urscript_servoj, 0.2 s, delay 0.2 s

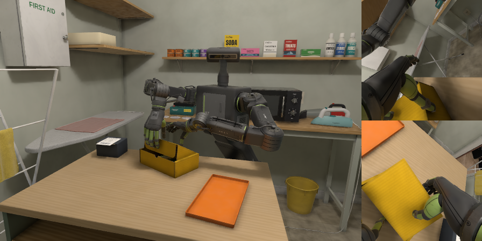R joints 103 7 -94 71 90 -76 41, 530 47 122, -28 -13 -95, 87 40 -31, 64, tips 15 7 124, 21 86 126, 4 86 125, -12 87 121, -27 89 109. L joints 65 44 -70 116 109 -44 -64, 389 -9 82, 24 -49 -84, 38 84 -38, 96, tips 17 25 116, 21 -119 116, 4 -119 117, -13 -120 113, -28 -115 94. Torso joints 365. Base. Camera 1188 861 445, -68 -70 -21, -72 69 1
servoj([1.7900, 0.1240, -1.6483, 1.2425, 1.5764, -1.3335, 0.7086]) # right
rq_move(86) # right
set_thumb([0.015, 0.007, 0.124]) # right
set_index([0.021, 0.086, 0.126]) # right
set_middle([0.004, 0.086, 0.125]) # right
set_ring([-0.012, 0.087, 0.121]) # right
set_little([-0.027, 0.089, 0.109]) # right
servoj([1.1411, 0.7740, -1.2155, 2.0159, 1.9111, -0.7621, -1.1192]) # left
rq_move(0) # left
set_thumb([0.017, 0.025, 0.116]) # left
set_index([0.021, -0.119, 0.116]) # left
set_middle([0.004, -0.119, 0.117]) # left
set_ring([-0.013, -0.120, 0.113]) # left
set_little([-0.028, -0.115, 0.094]) # left
set_torso([0.365])
set_base([0.000, 0.000, 0.0000])

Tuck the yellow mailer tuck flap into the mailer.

servoj([1.7950, 0.1438, -1.6456, 1.3027, 1.5739, -1.3397, 0.7455]) # right
rq_move(96) # right
set_thumb([0.015, 0.008, 0.124]) # right
set_index([0.020, 0.077, 0.125]) # right
servoj([1.1394, 0.7703, -1.2107, 2.0071, 1.9189, -0.7696, -1.1395]) # left
set_thumb([0.007, 0.028, 0.113]) # left
set_little([-0.028, -0.116, 0.094]) # left
set_base([0.000, 0.000, 0.0001])
